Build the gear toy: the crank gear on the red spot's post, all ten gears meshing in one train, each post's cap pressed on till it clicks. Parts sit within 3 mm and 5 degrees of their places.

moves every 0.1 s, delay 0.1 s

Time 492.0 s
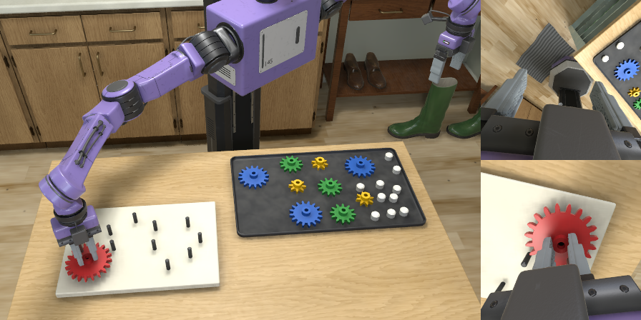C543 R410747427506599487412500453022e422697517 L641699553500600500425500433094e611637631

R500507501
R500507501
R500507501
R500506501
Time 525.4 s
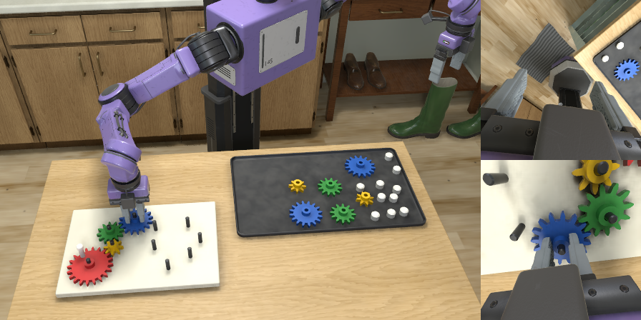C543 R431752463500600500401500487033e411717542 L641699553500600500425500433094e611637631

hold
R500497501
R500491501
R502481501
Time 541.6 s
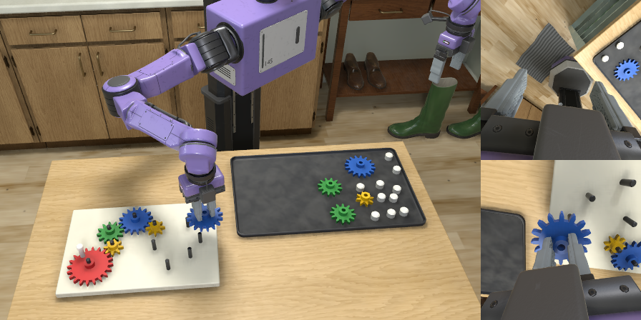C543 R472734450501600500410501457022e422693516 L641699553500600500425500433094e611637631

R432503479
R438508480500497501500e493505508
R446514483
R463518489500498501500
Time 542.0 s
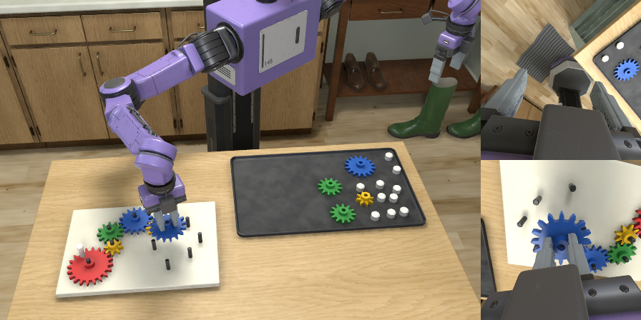C543 R452736443501600500411501454022e420696519 L641699553500600500425500433094e611637631

R478519494
R491514497
hold
hold
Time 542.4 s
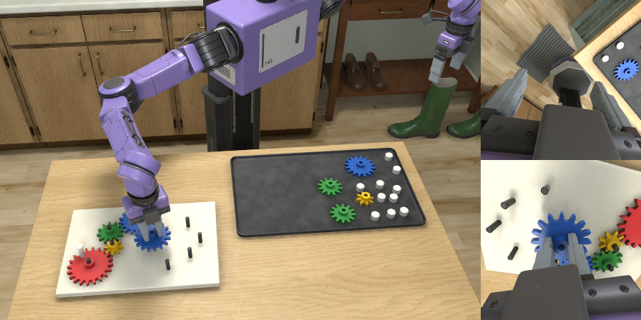C543 R447741441500600500411500454022e419697520 L641699553500600500425500433094e611637631

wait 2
R500501501
R500503501
R500505501
R500507500
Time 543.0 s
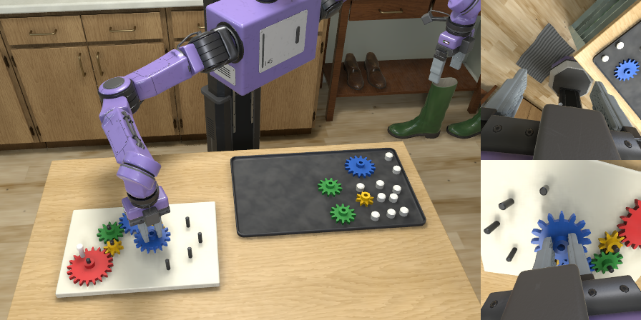C543 R447742441500600500411500454022e419697520 L641699553500600500425500433094e611637631

R500507500
R500508500
R500507500
R500507501
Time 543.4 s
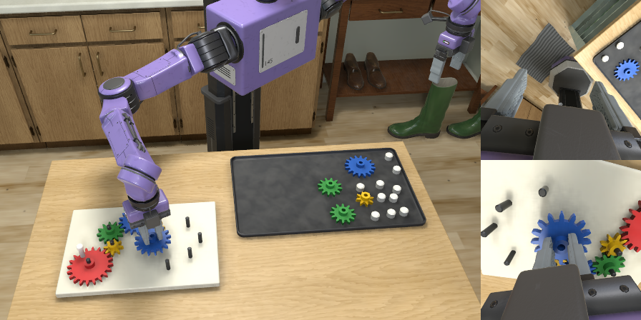C543 R447745441500600500411500454022e419697521 L641699553500600500425500433094e611637631

R500507501
R500507501
R500507500
R500507500
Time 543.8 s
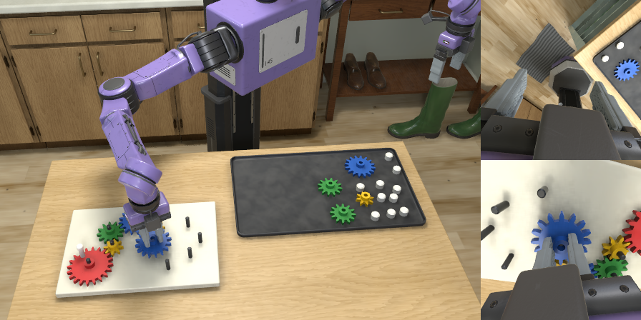C543 R447747441500600500411500454022e419698521 L641699553500600500425500433094e611637631

R500507500
R500507500
R500507500
R500507500
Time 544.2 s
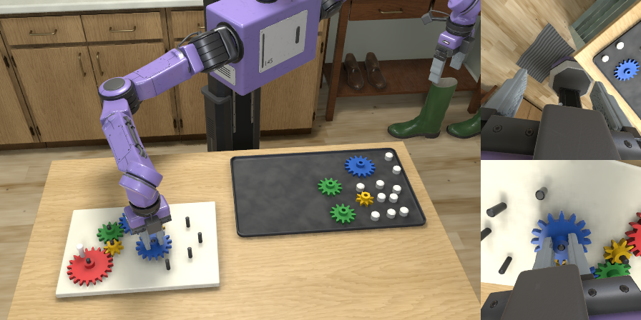C543 R447749441500600500411500453022e419698521 L641699553500600500425500433094e611637631

R500508500
R500506501
hold
hold
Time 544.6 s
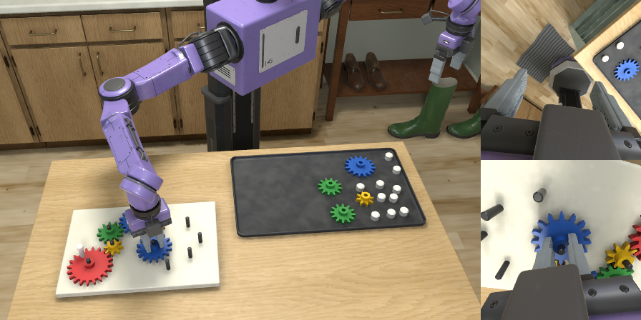C543 R447752441500600500411500454022e419698521 L641699553500600500425500433094e611637631

hold
R500501500500500500511
hold
hold
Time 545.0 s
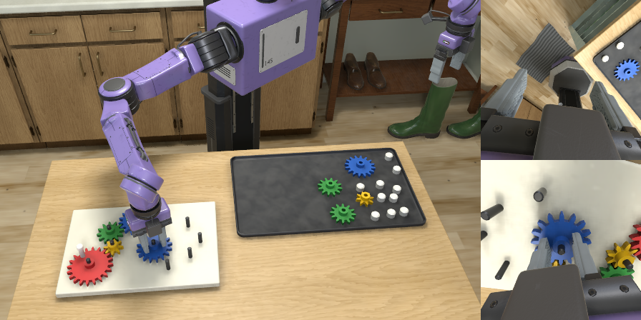C543 R447752441500600500411500454033e419698521 L641699553500600500425500433094e611637631

R500494500
R501486500
R506473503
R515462507500500500503
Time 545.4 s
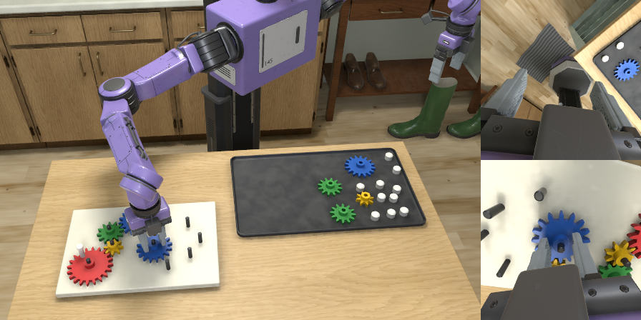C543 R447748442500600500411500454033e419698521 L641699553500600500425500433094e611637631

R530459514
R545467521
R557479528
R563490531
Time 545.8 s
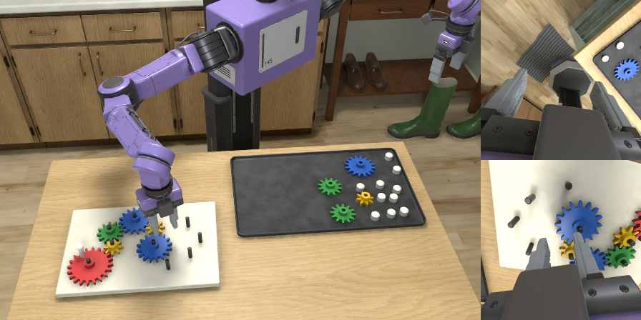C543 R459737447500600499411500454036e419697520 L641699553500600500425500433094e611637631

R566496532
R567499532
R567500533
R567501533
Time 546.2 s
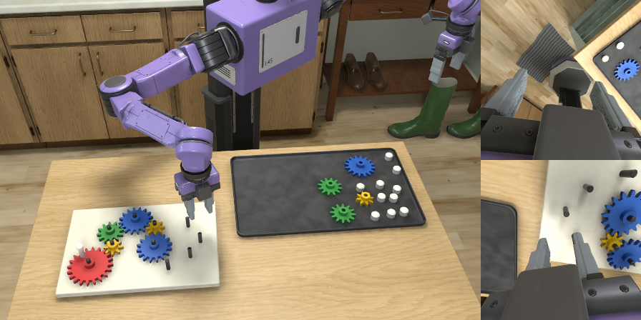C543 R480736458500600499411499453036e422694517 L641699553500600500425500433094e611637631

R567501533
R567500533
R567500533
R567500533
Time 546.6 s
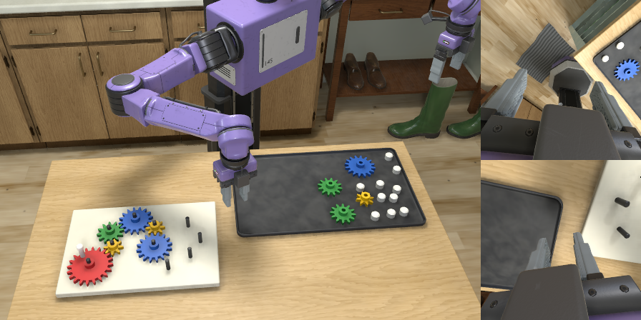C543 R501736469499600500411499454036e429687511 L641699553500600500425500433094e611637631

R567500532
R567500533
R566500533e548478478
R566500533
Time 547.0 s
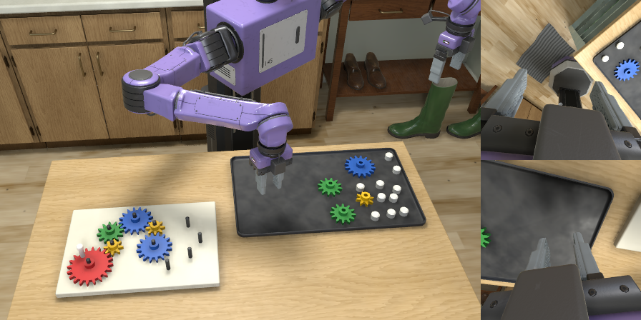C543 R525736481499600500411499454036e443679503 L641699553500600500425500433094e611637631

R567501533
R567501532
R567504532e561484490
R565509532e561490493
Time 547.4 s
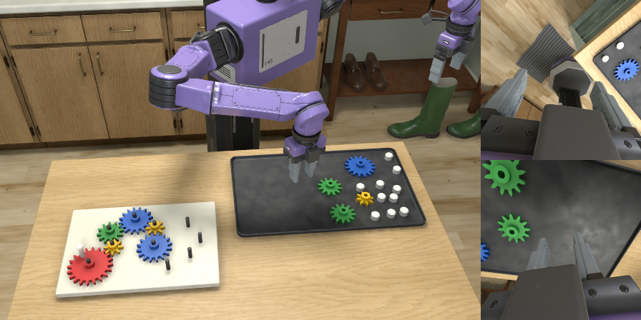C543 R544736490499600500411499454036e461672498 L641699553500600500425500433094e611637631

R557519529e556499495
R545531523e546507496
R529536515e531512497
R515533507e517513497
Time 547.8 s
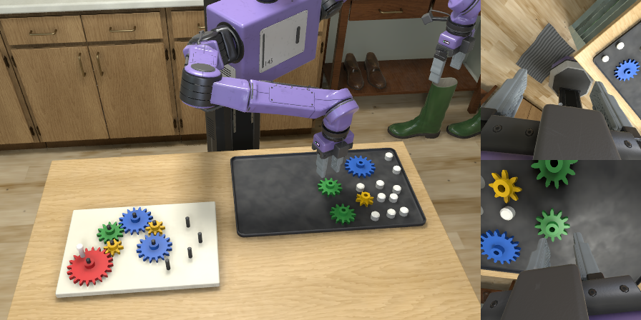C543 R560744498499600500411499454036e478673497 L641699553500600500425500433094e611637631

R506522503
R502512501
hold
hold
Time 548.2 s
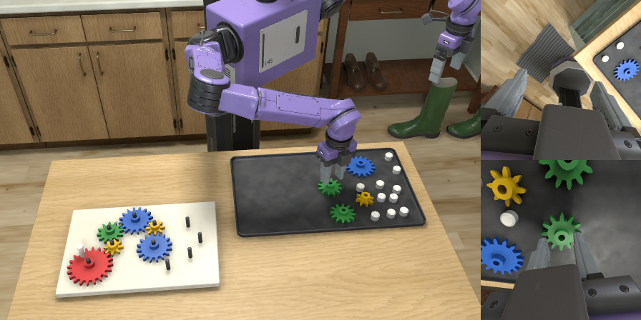C543 R562750499500600500411500454036e480675496 L641699553500600500425500433094e611636631

R500500500
hold
R499501499
R499507499
R499513499
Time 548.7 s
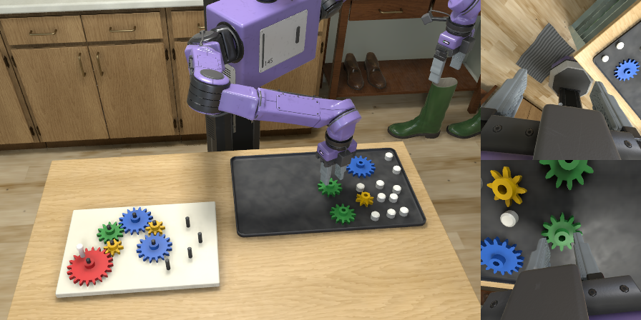C543 R562750499500600500411500454036e480675496 L641699553500600500425500433094e611636631

R499517499
R499516500
R499511500
hold
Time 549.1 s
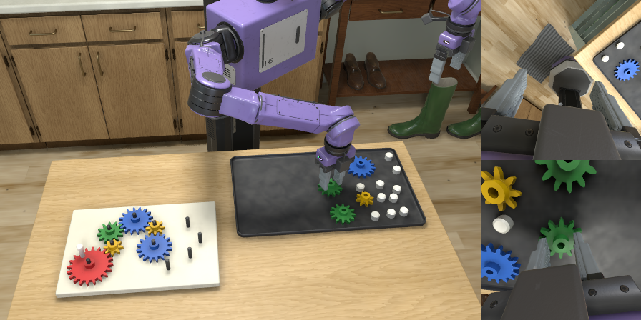C543 R561755498500600500411500454036e481677496 L641699553500600500425500433094e611636631

R500501500
R500500500500500500464
hold
hold
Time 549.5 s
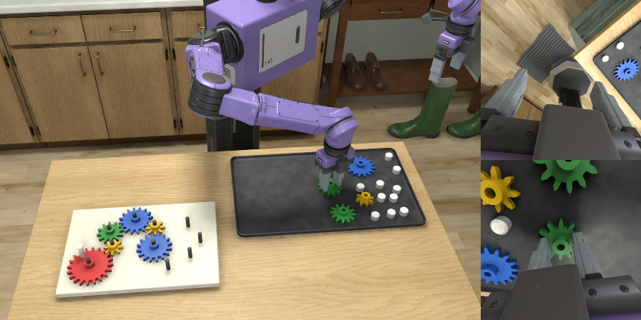C543 R561756498500600500411500454022e481677496 L641699553500600500425500433094e611636631

hold
R500498500
R500491500
R500481499e495495501
R497465498e490488502
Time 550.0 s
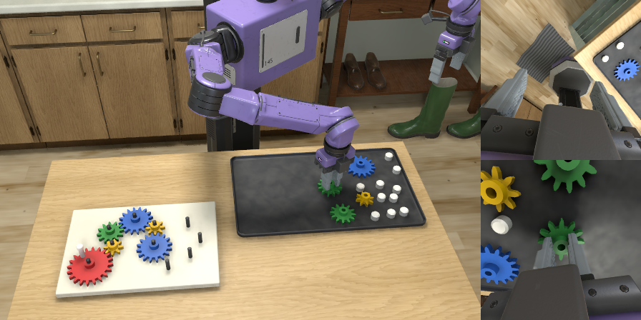C543 R561754498500600500411500454022e480676496 L641699553500600500425500433094e611637631

R490452494e483484503
R478448486e471482504
R464454477e461489504
R452469468
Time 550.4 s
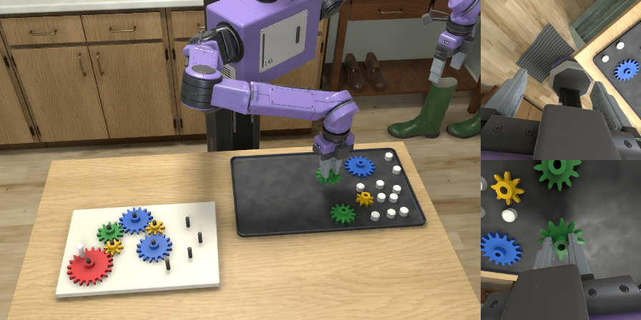C543 R556738495501600500411500453022e472671497 L641699553500600500425500433094e611637631

R444483463
R441494460
R440499460
R439501460e452519511
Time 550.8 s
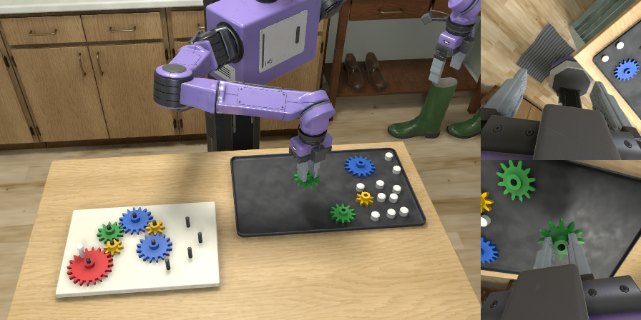C543 R538734482501600500411501453022e455674499 L641699553500600500425500433094e611637631

R439501460e454521513
R439501460
R438501460
R438501460
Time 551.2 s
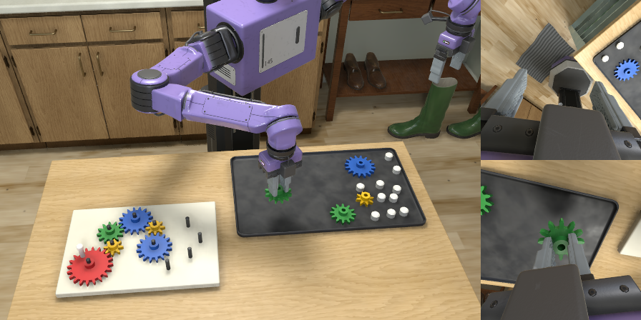C543 R518734469501600500412501453022e441680503 L641699553500600500425500433094e611637631

R439500460
R439500460
R439500459
R438501459
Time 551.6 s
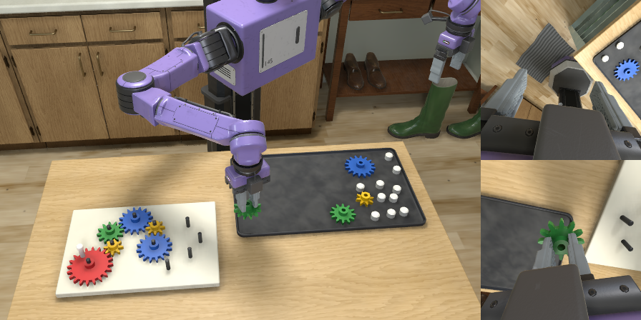C543 R499734456501600500412501453022e433684508 L641699553500600500425500433094e611637631

R439501460
R439501460
R439501460
R438502460500501501500
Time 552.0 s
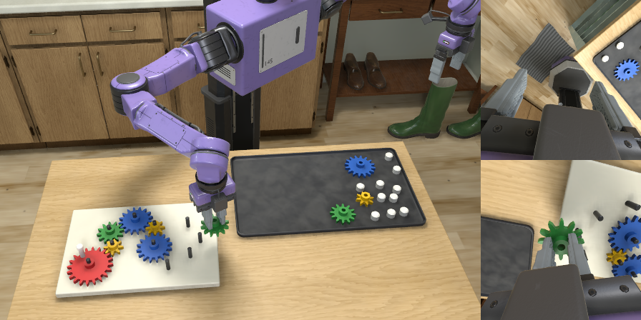C543 R479734442501600500411501453022e430687510 L641699553500600500425500433094e611637631

R440504461
R445509464
R453514470
R468518479
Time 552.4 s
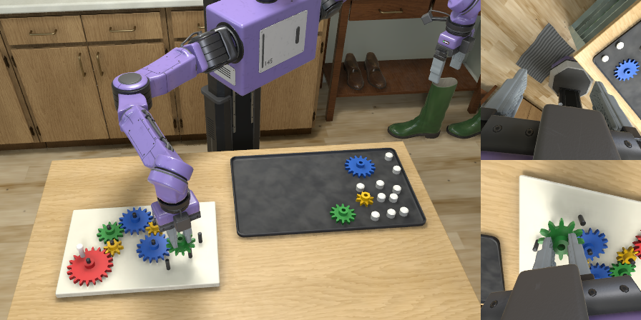C543 R461736430501600501411501454022e432686508 L641699553500600500425500433094e611637631

R482518488
R493513495
hold
hold
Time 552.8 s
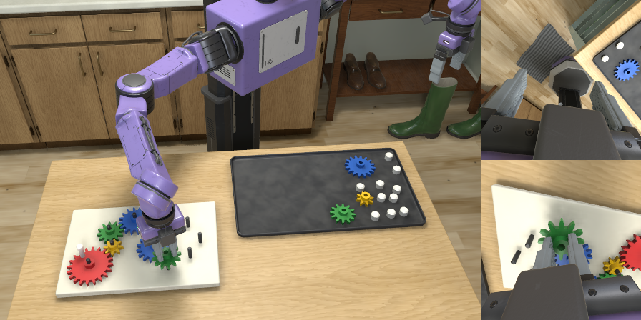C543 R457741427500600500411500454022e433686507 L641699553500600500425500433094e611637631

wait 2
R500500500
R500502501
R500504501
R500506501
R500507500
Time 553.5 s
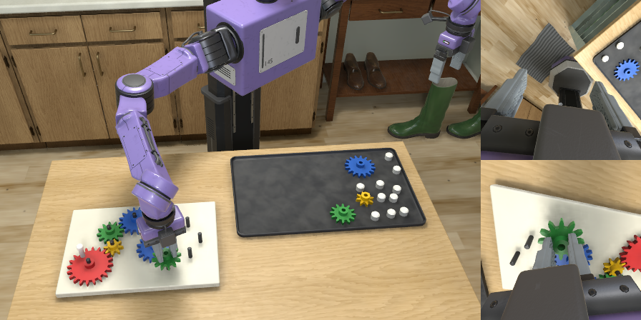C543 R457742427500600500411500454022e433686508 L641699553500600500425500433094e611637631

R500507500
R500507500
R500507500
R500508500
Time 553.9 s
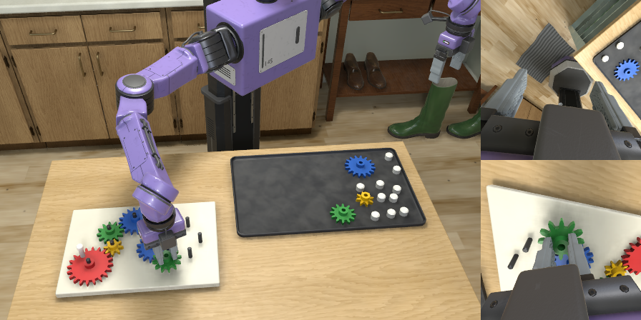C543 R457744427500600500411500454022e433686507 L641699553500600500425500433094e611637631

R500507500
R500507500
R500507500
R500507501
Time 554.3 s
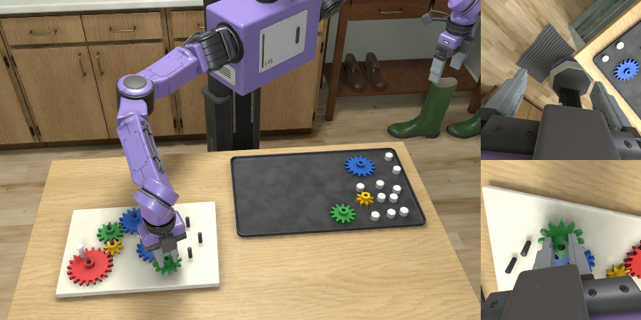C543 R457747427500600500411500454022e433687507 L641699553500600500425500433094e611637631

R500507501
R500507501
R500508500
R500508500
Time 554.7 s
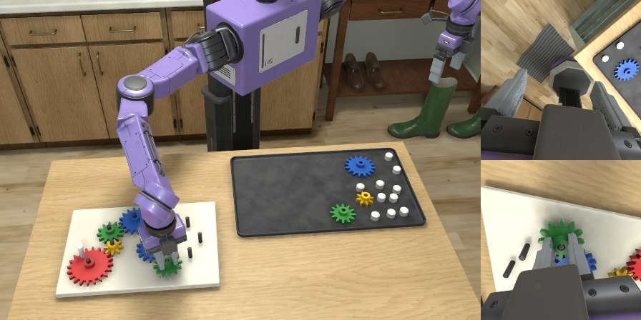C543 R457749427500600500411500454022e433687507 L641699553500600500425500433094e611637631

R500507500
hold
hold
hold
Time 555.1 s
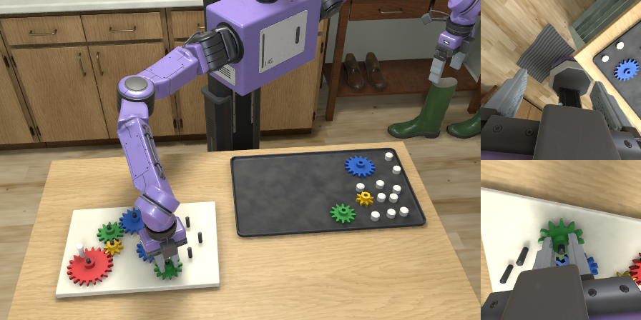C543 R457751427500600500411500454022e433687507 L641699553500600500425500433094e611637631

hold
R500500500500500500511
hold
hold
R500500500
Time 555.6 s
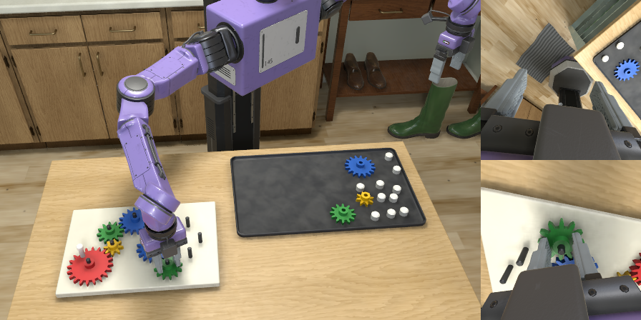C543 R457751427500600500411500454033e433687507 L641699553500600500425500433094e611637631

R500498500
R500491500
R502481501
R509468504500501500500
R520461509500503500503
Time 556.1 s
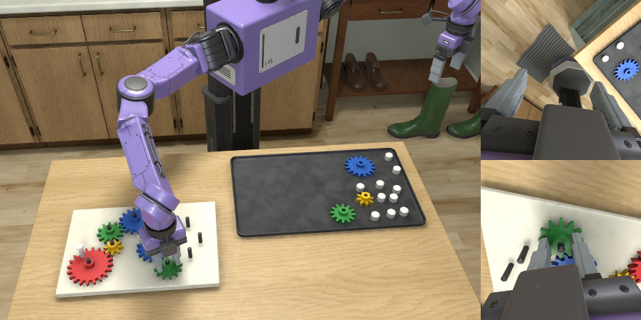C543 R457748427500600500411500454033e433687508 L641699553500600500425500433094e611637631

R537463515500504500500e498497501
R550473520500505500500
R559485524500505500500
R563494526500505500500
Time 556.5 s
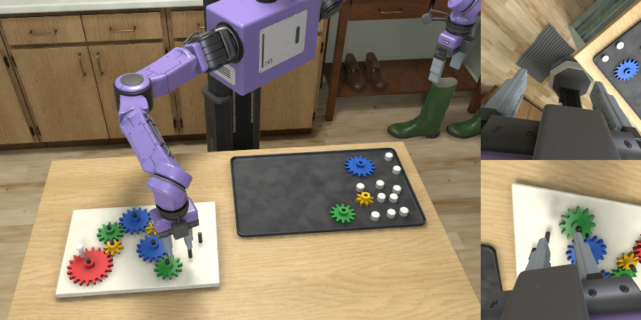C543 R469737432500600499409500458036e433686508 L641699553500600500425500433094e611637631

R564498527501505500500
R564499527501505499500
R564500527501505499500
R565500527500505499500
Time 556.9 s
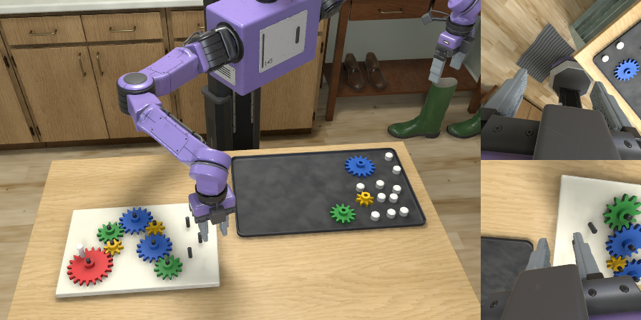C543 R489736441500600500407500464036e437683505 L641699553500600500425500433094e611637631

R565500526500505500500e526490487
R564500526500505500500
R564500526501505499500
R564500527500505499500
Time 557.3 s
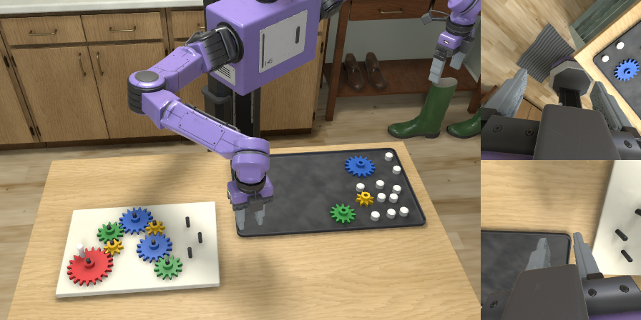C543 R510736449499600500405499469036e446679501 L641699553500600500425500433094e611637631

R564500527500505499500
R564500527500505500500e541488490
R564499526500505500500e545490491
R564500526500505499500
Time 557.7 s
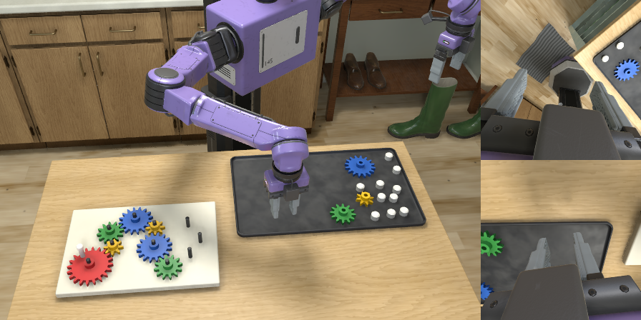C543 R531736458499600500403499475036e460675498 L641699553500600500425500433094e611637631

R564500526500505499500
R563502526500505499500
R562507526500505499500e553496500
R558515523500505499500e550504501
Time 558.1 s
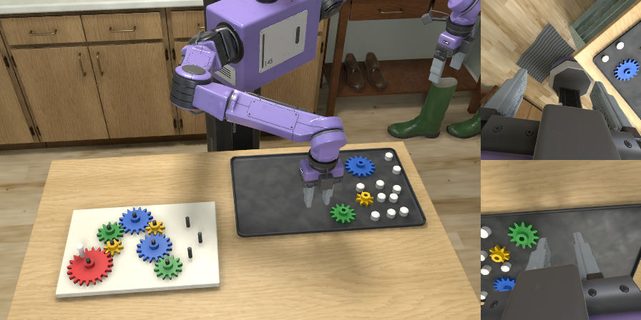C543 R552736467500600500402500481036e476671497 L641699553500600500425500433094e611637631

R546527519500505499500
R532534512500504499500
R516533506500503499500
R506525502
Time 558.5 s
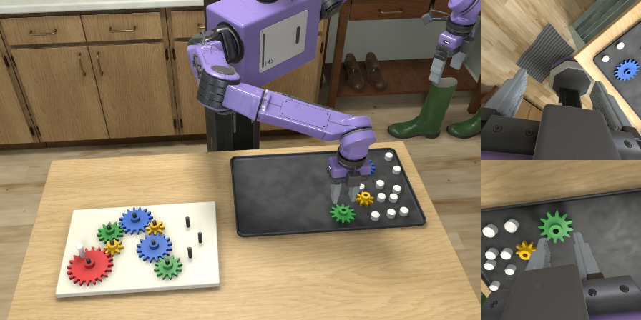C543 R567745474500600500401500486036e488675498 L641699553500600500425500433094e611637631

R501514500
hold
hold
hold
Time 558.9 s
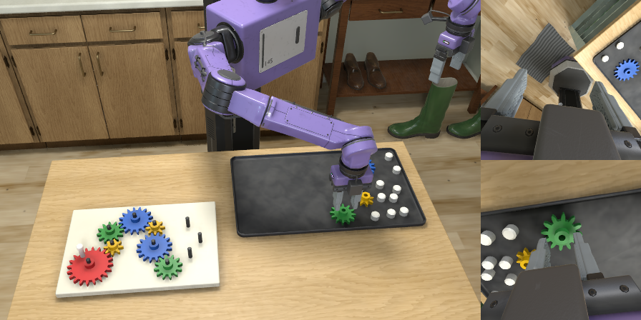C543 R568750474500600500401500487036e489676497 L641699553500600500425500433094e611637631

R498506499
R498512499
R497517499
R499517500e501510498
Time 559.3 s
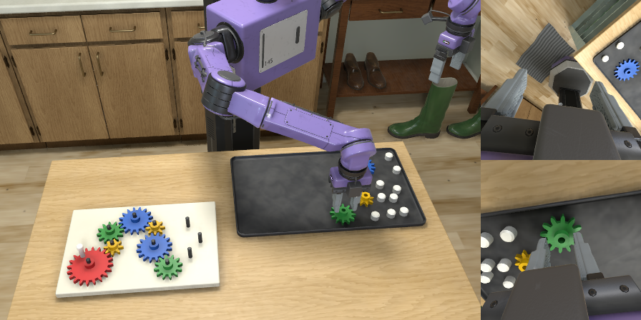C543 R567753474500600500401500487036e489677497 L641699553500600500425500433094e611637631

R499512500
R500506500
hold
R500500500500500500464
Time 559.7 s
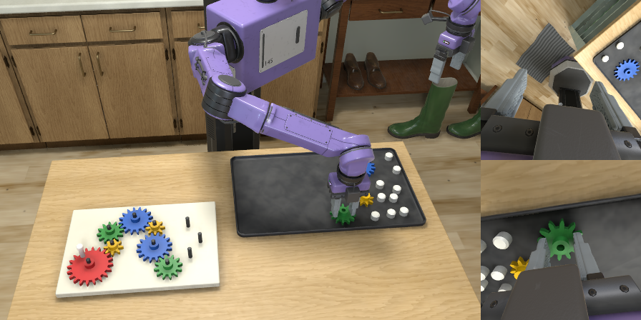C543 R567756474500600500401500487036e489679497 L641699553500600500425500433094e611637631

hold
hold
hold
R500498500
R500491500
